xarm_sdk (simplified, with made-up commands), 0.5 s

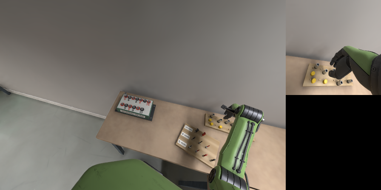R 639 -227 139, 3 -1 -100, 98 -20 3, 19, tips 15 30 125, 23 63 125, 6 64 125, -10 41 66. Base. Head 32 53. Camera 114 38 750, 51 32 -80, 53 -85 0
arm.set_servo_cartesian([638.8, -227.2, 139.4, 178.3, 0.0, 78.7])
arm.set_gripper_position(164)
arm.move_thumb(14.7, 30.0, 124.5)
arm.move_index(23.4, 63.4, 125.5)
arm.move_middle(6.4, 63.6, 125.1)
arm.move_ring(-10.2, 40.6, 65.9)
base.move(0.0, 0.0, 0.0)
head.move(31.9, 52.9)

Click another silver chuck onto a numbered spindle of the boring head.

arm.set_servo_cartesian([654.2, -234.9, 100.7, 178.3, 0.1, 78.6])
arm.set_gripper_position(161)
arm.move_thumb(14.6, 30.7, 124.0)
arm.move_index(23.4, 63.6, 125.1)
arm.move_middle(6.5, 63.6, 125.5)
arm.move_ring(-10.2, 40.6, 66.0)
base.move(0.1, 0.0, 0.0)
